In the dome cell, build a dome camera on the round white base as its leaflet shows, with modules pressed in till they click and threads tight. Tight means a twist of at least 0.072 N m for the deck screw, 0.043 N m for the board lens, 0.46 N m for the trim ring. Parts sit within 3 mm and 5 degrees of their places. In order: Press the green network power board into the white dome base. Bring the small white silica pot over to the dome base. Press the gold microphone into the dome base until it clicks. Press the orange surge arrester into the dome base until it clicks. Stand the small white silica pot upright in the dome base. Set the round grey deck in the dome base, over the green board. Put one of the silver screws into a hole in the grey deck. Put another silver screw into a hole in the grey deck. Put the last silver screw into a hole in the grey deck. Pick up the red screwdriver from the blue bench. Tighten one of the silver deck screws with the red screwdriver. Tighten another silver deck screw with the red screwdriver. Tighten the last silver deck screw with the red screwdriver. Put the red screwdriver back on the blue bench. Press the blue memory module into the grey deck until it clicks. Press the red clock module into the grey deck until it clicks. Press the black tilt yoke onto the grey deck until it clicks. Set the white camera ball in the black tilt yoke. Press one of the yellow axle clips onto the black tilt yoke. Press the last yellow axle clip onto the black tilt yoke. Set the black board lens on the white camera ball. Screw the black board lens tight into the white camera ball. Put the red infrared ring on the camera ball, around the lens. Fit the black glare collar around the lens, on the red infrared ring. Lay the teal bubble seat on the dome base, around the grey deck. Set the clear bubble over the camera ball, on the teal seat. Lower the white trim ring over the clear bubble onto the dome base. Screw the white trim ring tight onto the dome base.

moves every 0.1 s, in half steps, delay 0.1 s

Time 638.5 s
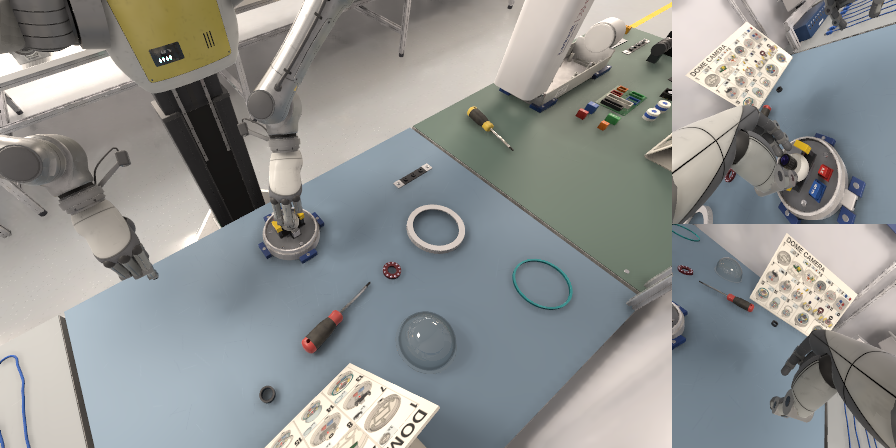C555 R403638327500600500558500419022t514524634i516577635m507547580r489543571e315541338 L466650366500600500495500600032t515474634i526426635m506426635r488455565e510532422

Lr501501504
Lt500499500
L500498504500496500500
L500498504500472500500
L500500504500446500500e482522476
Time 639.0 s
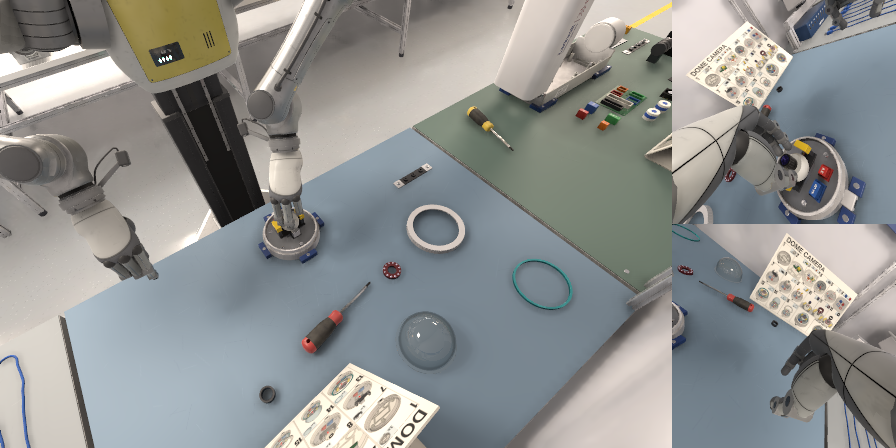C555 R403638327500600500558500419022t514524634i516577635m507547580r489543571e315541338 L466650366500600500494500600030t515472634i526426636m506426635r490456571e510532422

L500500504500418500500
L500498502500400500500e456534454
L500500502500390498500
L498500504500388498500
L498500504500388498500
